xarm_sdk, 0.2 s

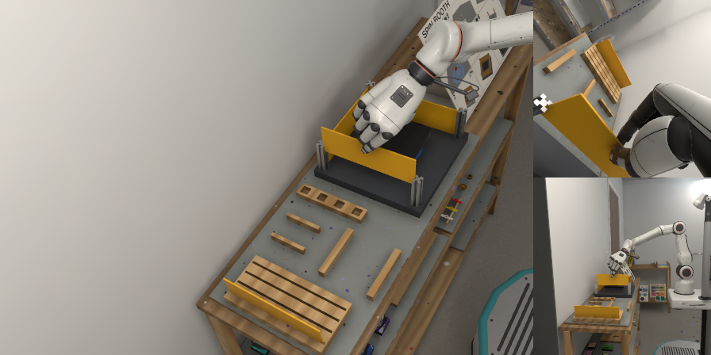R 622 199 186, 49 8 -87, 4 99 12, 0, tips 22 56 176, 24 76 178, 9 64 89, -14 61 80, -31 59 72. Base. Camera 158 1031 1159, 47 -48 -74, -81 -57 -15
arm.set_servo_cartesian([621.6, 199.5, 186.2, 172.4, 28.9, 174.0])
arm.set_gripper_position(0)
arm.move_thumb(21.8, 56.2, 176.2)
arm.move_index(23.8, 75.5, 177.7)
arm.move_middle(9.2, 64.3, 88.8)
arm.move_ring(-13.9, 60.8, 79.6)
arm.move_little(-30.8, 58.9, 72.3)
base.move(0.0, 0.0, 0.0)

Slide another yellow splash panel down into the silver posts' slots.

arm.set_servo_cartesian([621.4, 198.8, 163.3, 172.0, 29.2, 173.8])
arm.move_thumb(22.8, 72.9, 170.0)
arm.move_index(26.3, 59.9, 171.6)
arm.move_middle(9.2, 64.3, 88.7)
arm.move_ring(-14.2, 61.2, 79.3)
arm.move_little(-30.2, 58.9, 72.3)
base.move(0.0, -0.1, 0.0)
